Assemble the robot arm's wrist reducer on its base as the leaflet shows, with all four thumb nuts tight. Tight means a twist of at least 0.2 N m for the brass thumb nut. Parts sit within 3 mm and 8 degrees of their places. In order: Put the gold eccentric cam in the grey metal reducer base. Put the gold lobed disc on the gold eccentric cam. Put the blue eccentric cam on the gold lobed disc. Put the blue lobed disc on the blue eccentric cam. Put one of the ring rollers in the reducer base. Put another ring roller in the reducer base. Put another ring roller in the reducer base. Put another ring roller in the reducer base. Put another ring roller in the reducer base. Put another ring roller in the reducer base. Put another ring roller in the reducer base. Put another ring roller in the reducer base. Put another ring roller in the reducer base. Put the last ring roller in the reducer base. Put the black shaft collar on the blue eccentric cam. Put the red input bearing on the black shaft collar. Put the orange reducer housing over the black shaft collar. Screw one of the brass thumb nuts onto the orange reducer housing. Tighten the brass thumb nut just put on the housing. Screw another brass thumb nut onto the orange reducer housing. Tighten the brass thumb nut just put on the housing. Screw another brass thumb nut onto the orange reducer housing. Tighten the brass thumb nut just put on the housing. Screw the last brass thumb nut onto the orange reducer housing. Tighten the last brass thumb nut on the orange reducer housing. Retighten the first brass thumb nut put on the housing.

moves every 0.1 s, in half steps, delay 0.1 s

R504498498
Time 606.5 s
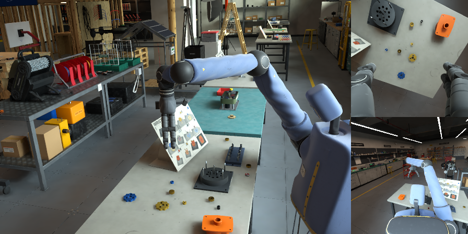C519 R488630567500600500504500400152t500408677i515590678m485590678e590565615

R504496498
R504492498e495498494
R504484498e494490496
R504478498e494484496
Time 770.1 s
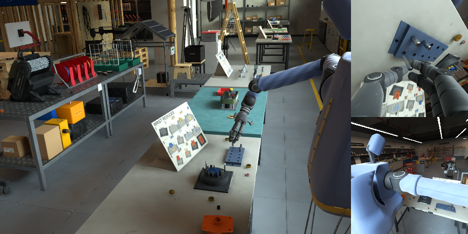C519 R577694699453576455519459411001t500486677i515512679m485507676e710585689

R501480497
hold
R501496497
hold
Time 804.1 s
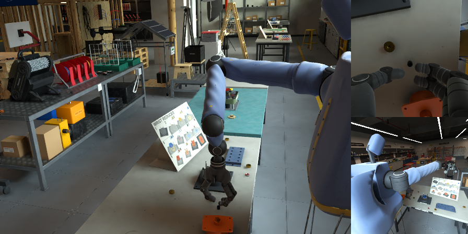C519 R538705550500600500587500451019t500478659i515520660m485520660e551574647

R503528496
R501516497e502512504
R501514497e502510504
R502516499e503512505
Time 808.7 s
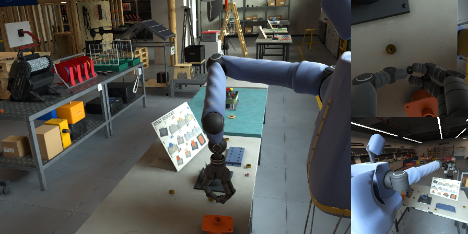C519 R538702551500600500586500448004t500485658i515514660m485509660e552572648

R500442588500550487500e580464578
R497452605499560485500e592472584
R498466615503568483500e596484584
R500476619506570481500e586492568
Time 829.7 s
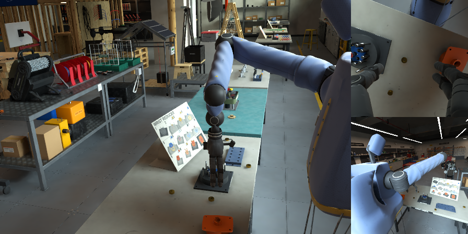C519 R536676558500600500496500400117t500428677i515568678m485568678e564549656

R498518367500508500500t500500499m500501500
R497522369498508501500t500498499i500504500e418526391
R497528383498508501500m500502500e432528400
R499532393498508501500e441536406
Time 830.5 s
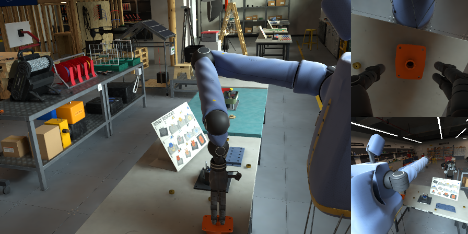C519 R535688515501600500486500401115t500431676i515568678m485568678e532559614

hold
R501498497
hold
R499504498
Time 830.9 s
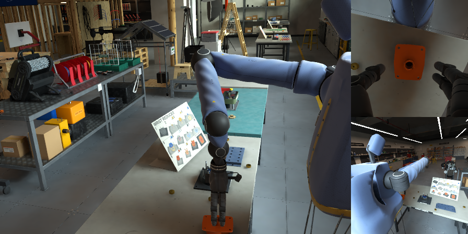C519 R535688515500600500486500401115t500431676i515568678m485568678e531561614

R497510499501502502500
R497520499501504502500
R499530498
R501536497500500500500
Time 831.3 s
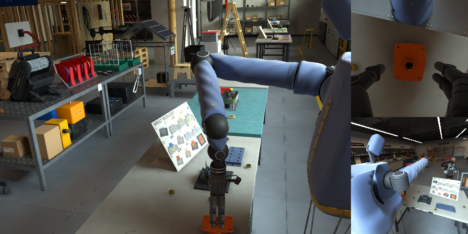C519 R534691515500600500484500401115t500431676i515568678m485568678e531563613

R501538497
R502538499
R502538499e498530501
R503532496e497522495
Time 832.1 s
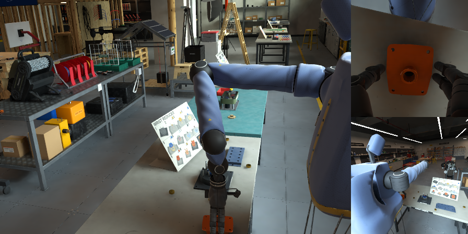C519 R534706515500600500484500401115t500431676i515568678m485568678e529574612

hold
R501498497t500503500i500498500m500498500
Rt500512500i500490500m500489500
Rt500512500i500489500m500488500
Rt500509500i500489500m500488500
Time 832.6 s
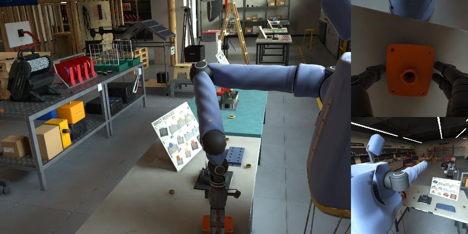C519 R534706515500600500484500401108t500434676i515565678m485565678e529574612

Rt500504500i500490500m500495500
Rt500491500i500495500m500495500
Ri500495500m500495500
Rt500502500
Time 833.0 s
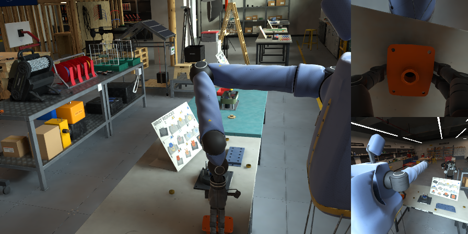C519 R534706515500600500484500401090t500442677i515554678m485555678e529574612

Rt500515500i500491499m500491499
Rt500524499i500486499m500486499
Rt500519499m500486499
R501494497t500522498i500482498m500481498
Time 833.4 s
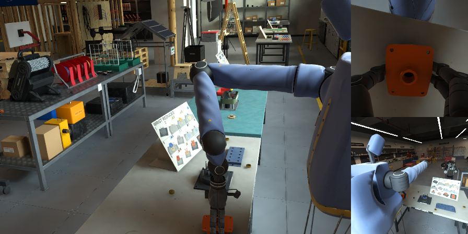C519 R534706515500600500484500401087t500441677i515551678m485551678e529574612

R501488497i500481498
R501480497t500520499
R501474497t500518499i500482498
R503470496
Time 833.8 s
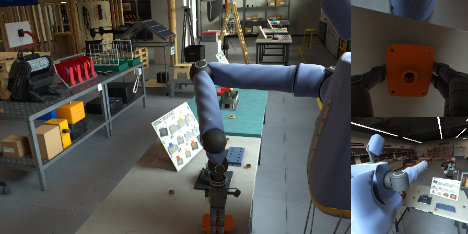C519 R534704515500600500484500401086t500443676i515551678m485551678e530573612

R503466496t500517499i500483498m500482498
R501462497m500483498
R501464497
R502474499i500484498
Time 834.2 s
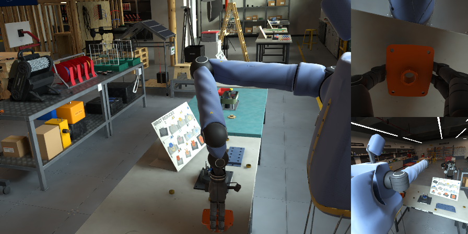C519 R534698515500600500484500401086t500443676i515551678m485551678e530568613

hold
R501496497
hold
R501496497
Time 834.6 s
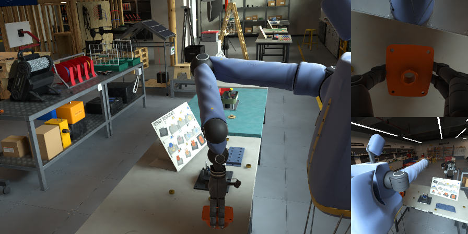C519 R534695515500600500484500401086t500443676i515551678m485551678e531566614

R502480504
R504462512e512468519
R505448536500502500500e526456547
R505446563500504500500e542456575
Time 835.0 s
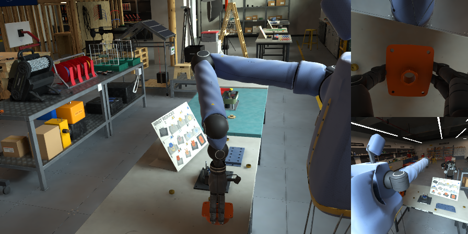C519 R534691517500600500484500401086t500443676i515551678m485551678e532563615

R507450589500504500500e559462598
R508458604500504500500e571470614
R508466613500504500500e581478616
R509474614500506500500e589484614
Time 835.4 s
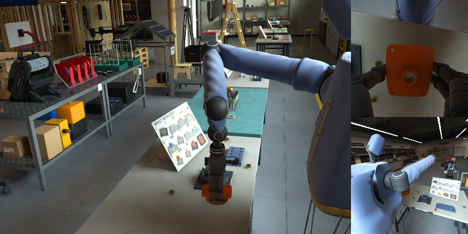C519 R536681538499600499481499402086t500443676i515551678m485551678e543554634

R509480614499506498500e596490610
R509484614501506497500e598496605
R509486614502506499500e601498597
R509492614e605504593
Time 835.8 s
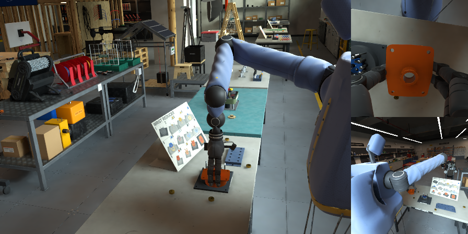C519 R537677563500600498477498403086t500443676i515551678m485551678e564552658

R509494619500504500500e614506588
R508498617500506500500e611512578
R507500615500506500500e609516568
R509508614502506499500e605518561
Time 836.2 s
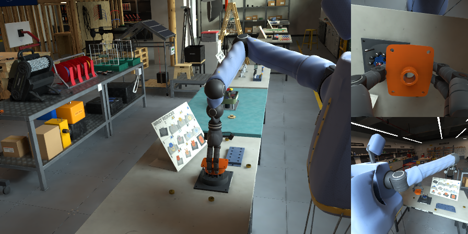C519 R539677589499600497474497404086t500443676i515551678m485551678e588553676

R509516601503506501500e593522551
R508526586e573526537
R504534552503502501500e540526522
R500538518e508526507
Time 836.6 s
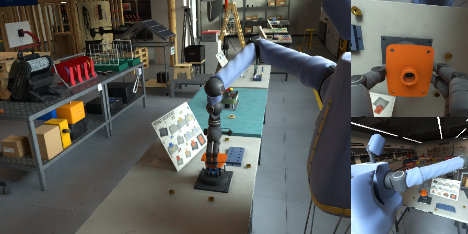C519 R541682610499600497471497404086t500443676i515551678m485551678e607557687

R501526497e500518504
Re501508502
R503496496500500500500
hold
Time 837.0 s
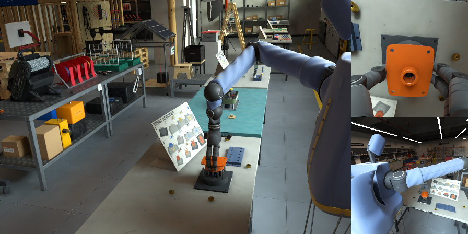C519 R541687611499600498470498404086t500443676i515551678m485551678e608560687

hold
R499498498
R499502498
R501502497501500502500
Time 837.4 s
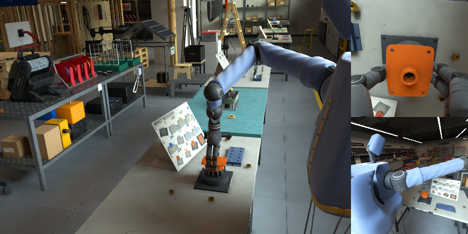C519 R541687611499600497470497405086t500443676i515551678m485551678e608561687

R501502497
R503500496
R503502496
R501504497
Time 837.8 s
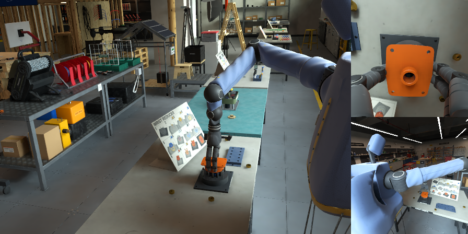C519 R541689611499600498471497404086t500443676i515551678m485551678e607561687

R501506497
R501506497
R501506497
R501504497
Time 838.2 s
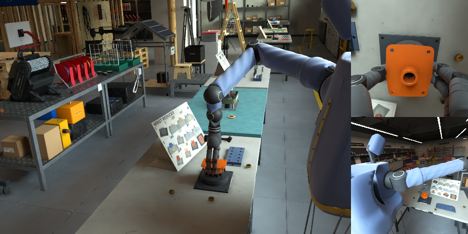C519 R541691611499600498470497404086t500443676i515551678m485551678e607563687

R501502497
R501502497
hold
R503500496
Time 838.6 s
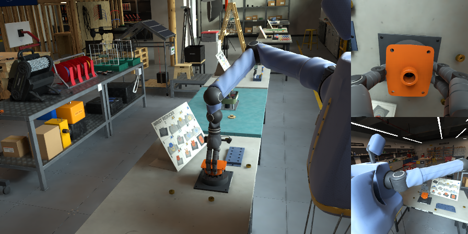C519 R540692611499600498470497404086t500443676i515551678m485551678e607564687

hold
R501500497
R501502497
hold
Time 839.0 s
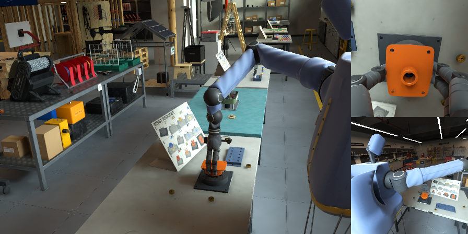C519 R540693611499600498470497404086t500443676i515551678m485551678e607564687

hold
hold
R501498497
R501502497
R501504497
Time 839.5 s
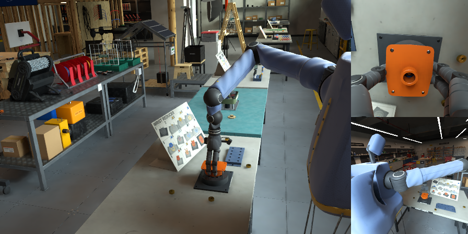C519 R541694611499600498470497404086t500443676i515551678m485551678e606565687

R502502499
R502500499
hold
R501498497
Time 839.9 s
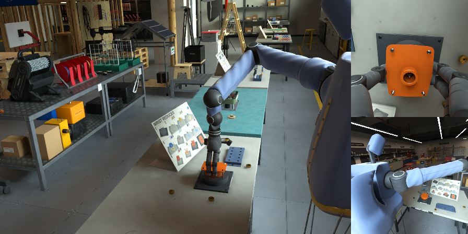C519 R541695611499600498470497404086t500443676i515551678m485551678e606565687

R503496496
R502496499
hold
R499496498
R498496496502500499500
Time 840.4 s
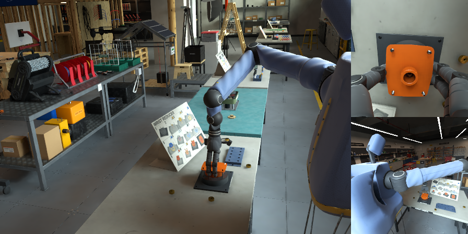C519 R541695611499600498470497405086t500443676i515551678m485551678e606566688

hold
R500498496
R503498496
Re506498504
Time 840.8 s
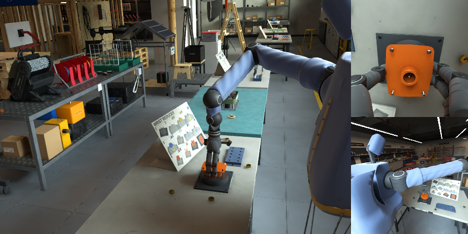C519 R540696611499600498470498405086t500443676i515551678m485551678e605566687

R502500499
R501500497t500516499
R501502497
R501502497
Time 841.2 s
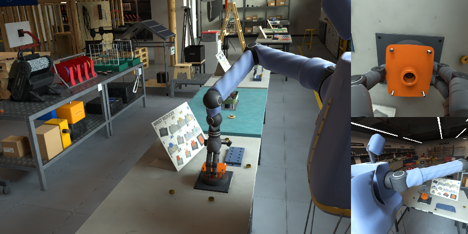C519 R541696611499600498470498405086t500442676i515551678m485551678e605565687

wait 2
Rt500508500i500492499m500492499
Rt500499500i500500501m500499500
Rt500499500i500501500m500501500
R502500499500500500500t500498500i500503500m500503500
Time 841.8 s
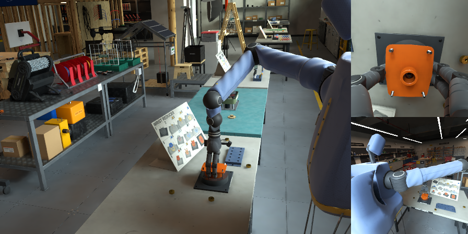C519 R540697611499600498470498405088t500441676i515551678m485552678e605566687

Rt500497500i500503500m500504500
Rt500493500i500510500m500510500
Ri500512500m500511500
Rt500497500i500509499m500508500
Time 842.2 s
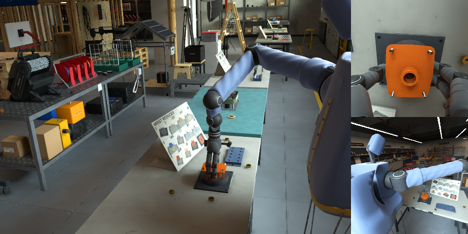C519 R541697611499600498470498405100t500436676i515558678m485559678e605566687

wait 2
R501496497i500500501
hold
Ri500499500
hold
R501494497
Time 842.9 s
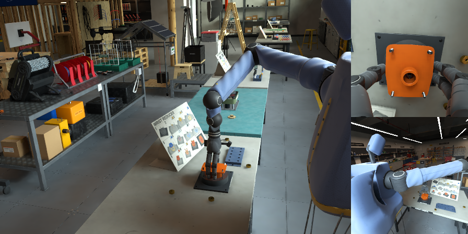C519 R541697611499600498470498405107t500434676i515564678m485564678e605566687

R501486497
R503476496
R503466496
R501464497
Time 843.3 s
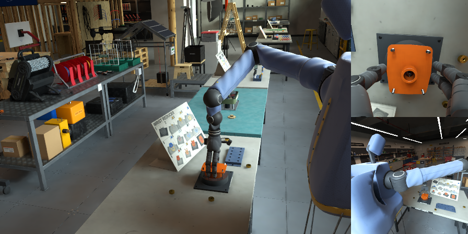C519 R541694611499600498470498405107t500434676i515564678m485564678e606565687

R501470497e506482499
R501472497t500508500i500491500m500491500
R500468496t500512500i500487500m500488500
R500466487499498498500i500487500m500488500
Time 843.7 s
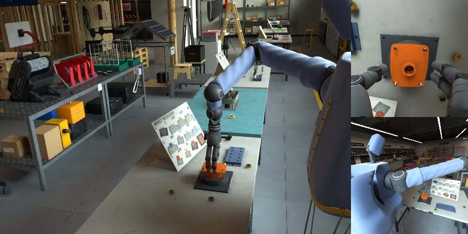C519 R540688611499600498470498405104t500436676i515562678m485563678e607561687

R498464474502494499500t500507500i500488500m500488500
R494466462502492499500t500504500i500488500m500488500
R492470448502490499500t500504500i500488500m500488500
R491478442502488499500t500509500i500488500m500488500e455484478
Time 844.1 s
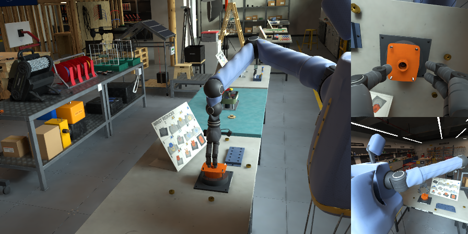C519 R540681605499600498475498403075t500447676i515544678m485545678e604557685

R491484437500486500500t500512500i500488500m500488500e449484470
R490492436500484500500t500512500i500488500m500488500
R490496436500484500500t500512500i500495500m500490500
R491502433500486500500t500511500i500495500m500495500
